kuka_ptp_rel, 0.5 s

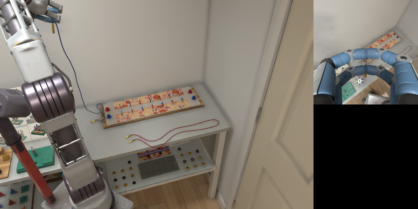R joints -61 -9 71 148 -86 -49, 603 285 692, 69 14 -71, 21 -98 2, 0, tips 18 -4 130, 18 5 131, -18 6 131, -18 -7 131. Torso joints 376. Camera -12 -548 1082, 62 41 -66, 51 -86 -5

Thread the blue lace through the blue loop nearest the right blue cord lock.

PTP_REL {A1 1.18, A2 -7.86, A3 24.63, A4 -4.89, A5 10.29, A6 15.13}
GRIP(0.5)
